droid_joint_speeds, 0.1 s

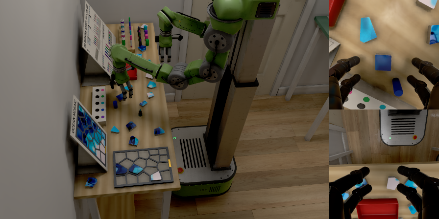R joints -3 -54 42 127 115 153 28, 236 -190 121, 0 0 -100, 0 100 0, 48, tips 18 -32 147, 18 32 147, -18 32 147, -18 -31 147. L joints -28 1 39 62 134 128 104, 477 -10 54, 0 0 -100, -54 84 0, 90, tips 19 56 146, 18 -50 147, -18 -52 147, -18 52 147. Torso joints 762. Base. Camera 443 1218 1302, -10 -65 -75, -99 11 4

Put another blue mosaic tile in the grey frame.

[0.00, 0.00, 0.00, 0.00, 0.00, 0.00, 0.00, 0.62, 0.000, 0.000, 0.000, 0.000, 0.000, 0.000, 0.000, 0.000, 0.000, 0.000, 0.000, 0.000, 0.00, 0.00, 0.00, 0.00, 0.00, 0.00, 0.00, 0.42, 0.000, -0.034, 0.002, 0.000, 0.028, -0.048, 0.000, 0.028, -0.048, 0.000, -0.038, -0.048, 0.000, 0.000, 0.000, 0.00]
